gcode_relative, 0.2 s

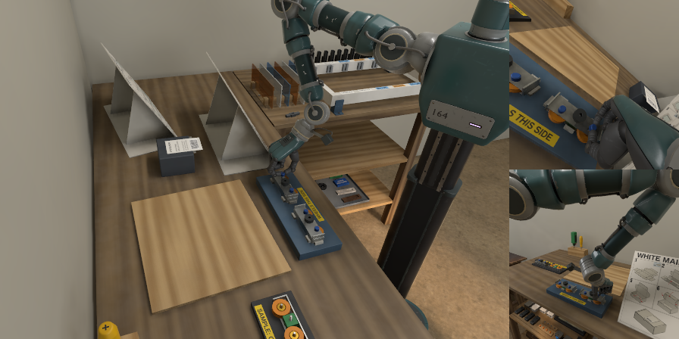R 202 -374 50, -1 0 -100, 87 -49 -1, 2, tips 18 34 107, 18 57 108, 7 44 67, -10 42 60, -22 40 55. Base. Camera 968 119 754, -63 -49 -60, -64 77 4

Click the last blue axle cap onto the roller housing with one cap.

G91 G1 X-0.2 Y0.3 Z-3.9 A0.0 B0.0 C0.0 S0.4
